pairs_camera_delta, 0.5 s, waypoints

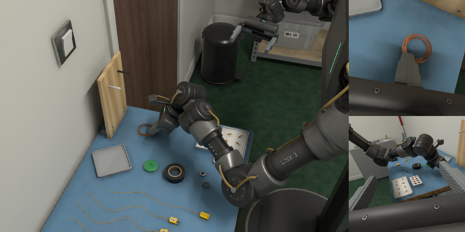R 246 -235 1254, -49 66 -57, -87 -38 31, 110. L -71 48 1265, -57 53 63, 14 -69 71, 0. Camera 946, 0 -71 -70

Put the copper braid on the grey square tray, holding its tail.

R: position x=+0 y=+0 z=+0 | L: position x=-27 y=-67 z=-68 rotation rx=+0.1 ry=+0.0 rz=+0.0 grip=+1
